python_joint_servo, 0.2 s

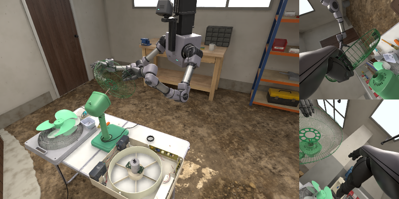R joints 40 18 56 -73 54 83, 722 -237 430, 70 52 -50, 26 46 85, 96, tips 15 -12 123, 26 105 124, 5 106 125, -16 106 122, -40 102 103. L joints 34 24 101 -107 75 64, 596 171 496, 92 -21 -32, 26 96 10, 0, tips 15 -38 124, 21 -53 123, 5 -54 125, -11 -52 121, -31 -62 109. Torso joints 482. Base. Camera 895 1256 1021, -35 -77 -53, -90 43 -3
right.servo_j([0.695, 0.320, 0.971, -1.269, 0.940, 1.445])
right.gripper.move(0.096)
right.move_thumb(0.015, -0.012, 0.123)
right.move_index(0.026, 0.105, 0.124)
right.move_middle(0.005, 0.106, 0.125)
right.move_ring(-0.016, 0.106, 0.122)
right.move_little(-0.040, 0.102, 0.103)
left.servo_j([0.587, 0.418, 1.760, -1.873, 1.310, 1.115])
left.gripper.move(0.000)
left.move_thumb(0.015, -0.038, 0.124)
left.move_index(0.021, -0.053, 0.123)
left.move_middle(0.005, -0.054, 0.125)
left.move_ring(-0.011, -0.052, 0.121)
left.move_little(-0.031, -0.062, 0.109)
torso.move(0.482)
base.move(0.000, 0.000, 0.000)

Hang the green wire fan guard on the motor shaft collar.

right.servo_j([0.697, 0.319, 0.968, -1.269, 0.940, 1.444])
left.servo_j([0.559, 0.442, 1.754, -1.862, 1.272, 1.138])
left.move_thumb(0.020, -0.066, 0.111)
left.move_index(0.021, -0.046, 0.121)
left.move_middle(0.005, -0.045, 0.120)
left.move_ring(-0.010, -0.045, 0.117)
left.move_little(-0.031, -0.060, 0.109)
